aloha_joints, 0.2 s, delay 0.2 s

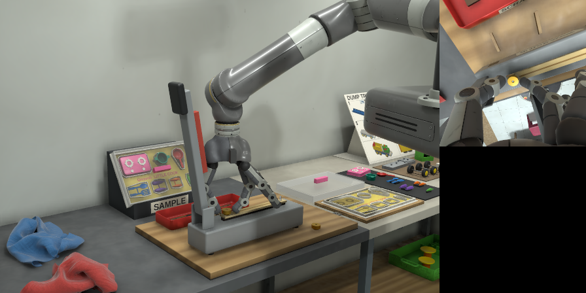R joints 7 80 61 104 113 -70 26, 465 332 115, 0 0 -100, -6 -100 0, 28, tips 0 -27 176, 30 122 159, 0 25 178, -30 117 163. Torso joints 952. Camera -691 689 543, 93 -27 -23, -28 -96 1
[0.119, 1.394, 1.069, 1.810, 1.980, -1.229, 0.458, 0.18, 0.000, -0.027, 0.176, 0.030, 0.122, 0.159, 0.000, 0.025, 0.178, -0.030, 0.117, 0.163, 0.952]

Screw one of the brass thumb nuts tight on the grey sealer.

[0.112, 1.382, 1.057, 1.810, 1.985, -1.213, 0.525, 0.12, 0.000, -0.022, 0.176, 0.030, 0.125, 0.157, 0.000, 0.020, 0.178, -0.030, 0.125, 0.156, 0.952]
